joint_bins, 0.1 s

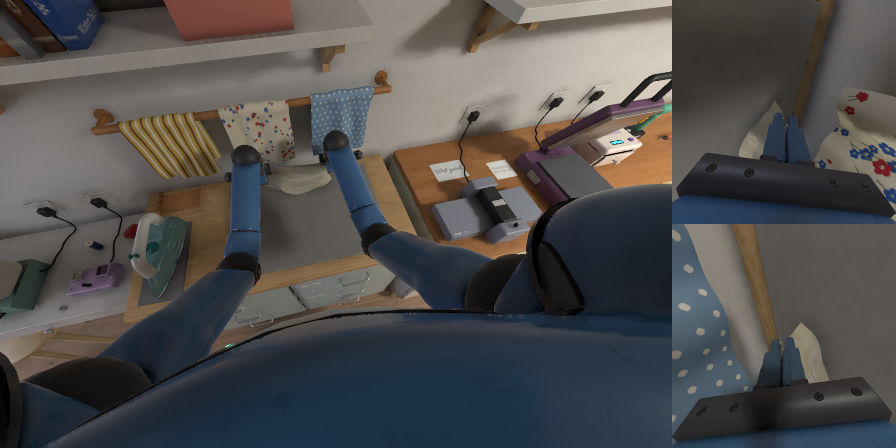R joints -9 31 77 -4 -81 -82, 709 -135 958, 45 0 -89, -89 0 -45, 6. L joints -10 32 76 -4 -81 -81, 709 125 958, 45 0 -89, 89 0 45, 6. Torso joints 721. Base. Camera 94 -15 1629, 46 -11 -88, -23 -97 0

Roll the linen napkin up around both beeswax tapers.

128 128 129 128 125 128 13 128 127 131 128 126 128 12 128 128 128 128
